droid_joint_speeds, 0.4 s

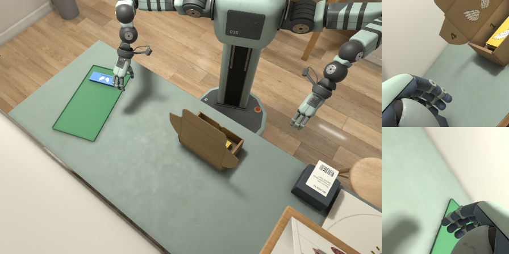R joints 157 99 45 124 83 19 -54, 406 -431 971, 1 -1 -100, 98 -22 2, 61, tips 13 3 105, 18 76 105, 3 76 105, -11 77 102. L joints 164 71 23 130 41 3 -61, 452 260 1016, 13 -8 -99, -90 41 -15, 44, tips 13 -11 105, 18 -68 105, 3 -68 105, -10 -68 102. Torso joints 719. Base. Camera 1027 35 1878, -46 -15 -88, -25 97 -3

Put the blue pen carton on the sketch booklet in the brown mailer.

[-0.95, 0.49, 1.20, -0.26, -0.02, -0.31, -0.95, 0.24, 0.000, 0.000, 0.000, 0.000, 0.000, 0.000, 0.000, 0.000, 0.000, 0.000, 0.000, 0.000, -0.01, 0.00, 0.00, 0.00, -0.01, 0.01, 0.00, 0.45, 0.000, 0.000, 0.000, 0.000, 0.000, 0.000, 0.000, 0.000, 0.000, 0.000, 0.000, 0.000, 0.003, 0.000, 0.000, 0.000]
